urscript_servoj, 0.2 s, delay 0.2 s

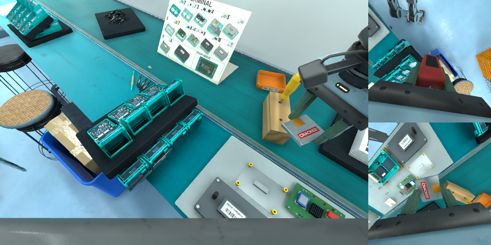R joints 122 57 -71 130 -75 106 -37, 378 -242 257, 0 -1 -100, 93 38 0, 53. L joints 148 73 -75 129 -54 115 -114, 310 322 360, -1 -1 -100, 0 100 -1, 42. Torso joints 374. Base. Head 0 54. Camera 199 0 516, 58 0 -81, 0 -100 0
servoj([2.1353, 1.0016, -1.2343, 2.2664, -1.3018, 1.8463, -0.6495]) # right
rq_move(133) # right
servoj([2.5787, 1.2677, -1.3127, 2.2554, -0.9385, 2.0033, -1.9847]) # left
rq_move(158) # left
set_torso([0.374])
set_base([0.000, 0.000, 0.0000])
set_head([0.0011, 0.9478])

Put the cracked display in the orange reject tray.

servoj([2.1359, 1.0022, -1.2336, 2.2688, -1.3020, 1.8456, -0.6478]) # right
rq_move(155) # right
servoj([2.5804, 1.2668, -1.3114, 2.2548, -0.9350, 2.0054, -1.9828]) # left
rq_move(180) # left
set_base([0.033, 0.011, 0.1996])
